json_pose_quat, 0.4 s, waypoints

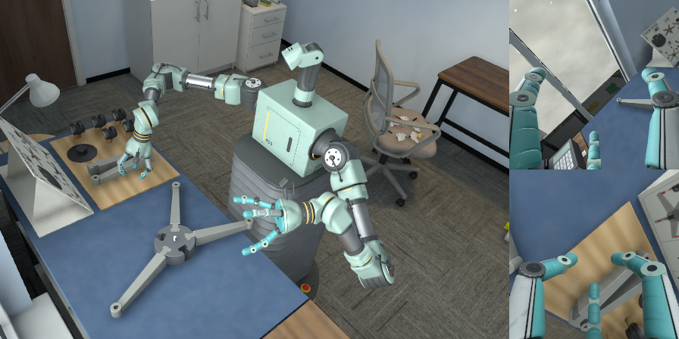R 490 -338 101, 25 -5 -97, 37 -92 14, 56, tips 0 -36 147, 32 18 147, -31 18 147. L 477 249 367, 88 -47 -8, -47 -88 -4, 142, tips 0 82 147, 71 -41 147, -71 -41 147. Base. Camera 992 732 1172, -55 -51 -66, -75 65 12
{"right": {"position": [0.490, -0.338, 0.101], "rotation": [0.048, 0.972, 0.198, 0.116], "gripper": 0.056, "thumb": [0.000, -0.036, 0.147], "index": [0.032, 0.018, 0.147], "middle": [-0.031, 0.018, 0.147]}, "left": {"position": [0.477, 0.249, 0.367], "rotation": [0.152, 0.708, -0.192, 0.662], "gripper": 0.142, "thumb": [0.000, 0.082, 0.147], "index": [0.071, -0.041, 0.147], "middle": [-0.071, -0.041, 0.147]}, "base": [0.000, 0.000, 0.000]}

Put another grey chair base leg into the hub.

{"right": {"position": [0.514, -0.502, 0.099], "rotation": [-0.001, 0.999, -0.004, 0.050], "thumb": [0.000, -0.037, 0.147], "index": [0.032, 0.019, 0.147]}, "left": {"position": [0.477, 0.248, 0.367], "rotation": [0.153, 0.708, -0.191, 0.662]}}
